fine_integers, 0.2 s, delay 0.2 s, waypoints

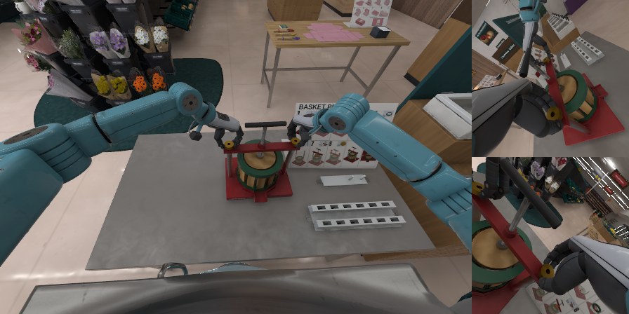R 512 -235 246, -1 0 -100, 98 20 -1, 26, tips 14 26 124, 24 67 125, 7 68 125. L 510 0 246, 0 1 -100, -29 96 1, 26, tips 16 -27 124, 24 -67 125, 6 -68 125. Base. Head -3 53. Camera 111 -4 696, 60 -3 -80, -5 -100 0
51190,-23521,24634,-19768,-24319,101,2617,1396,2616,12413,2397,6674,12480,678,6793,12517,50952,26,24572,-4649,31024,135,2560,1596,-2657,12423,2357,-6665,12507,608,-6769,12457,0,0,0,-515,9230

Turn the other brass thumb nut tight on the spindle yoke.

51180,-23558,24436,-24211,-19883,76,1039,1496,3616,12213,2311,6337,12390,651,6315,12380,51218,43,24619,1765,31304,118,1012,1496,-3957,12123,2257,-6065,12408,608,-6269,12357,-11,-7,-4,-431,9230
